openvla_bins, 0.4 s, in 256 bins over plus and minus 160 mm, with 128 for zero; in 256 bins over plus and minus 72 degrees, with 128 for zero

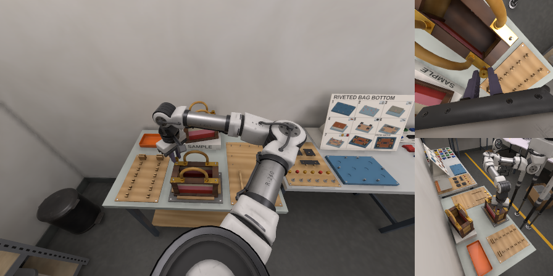R -136 86 628, 0 72 69, -63 54 -56, 18. Base. Camera 665, 0 -72 -70

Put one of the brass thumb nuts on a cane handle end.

128 134 134 128 128 128 1 128 128 128
